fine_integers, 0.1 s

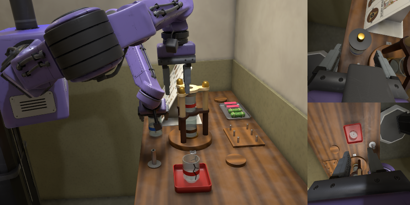R 423 -261 312, 0 0 -100, -96 28 0, 42. L 434 32 107, 22 67 -71, 95 -31 0, 84. Camera 173 -906 541, 25 90 -36, 95 -29 -7
42268,-26058,31213,-18883,25090,17,4235,43426,3218,10715,-20639,-14959,-8545,8390

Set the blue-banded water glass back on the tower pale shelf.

42308,-26016,31227,-18884,25099,10,4235,44358,6128,7603,-20648,-14953,-8529,8390
